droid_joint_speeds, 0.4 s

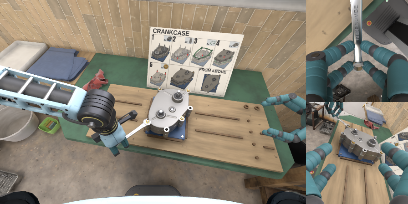R joints 41 117 -75 113 2 71 127, 318 -335 252, 26 93 -27, 93 -16 34, 70, tips 18 -43 129, 19 43 130, -19 43 129, -19 -43 130. L joints 107 44 -120 140 -96 69 -50, 289 121 120, -1 1 -100, -81 -59 0, 6, tips 19 12 131, 19 -10 130, -19 -12 130, -19 16 131. Torso joints 786. Base. Head 0 55. Camera 123 -5 605, 57 0 -82, 0 -100 0

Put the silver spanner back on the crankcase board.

[0.00, -0.01, 0.00, -0.01, 0.00, 0.00, 0.00, 0.38, 0.000, 0.000, 0.000, 0.000, 0.000, 0.000, 0.000, 0.000, 0.000, 0.000, 0.000, 0.000, 0.02, 0.10, -0.02, -0.11, 0.06, 0.00, -0.60, 1.00, 0.000, 0.000, 0.000, 0.000, 0.000, 0.000, 0.000, 0.000, 0.000, 0.000, 0.000, 0.000, 0.000, 0.000, 0.000, 0.000, 0.00, 0.00]
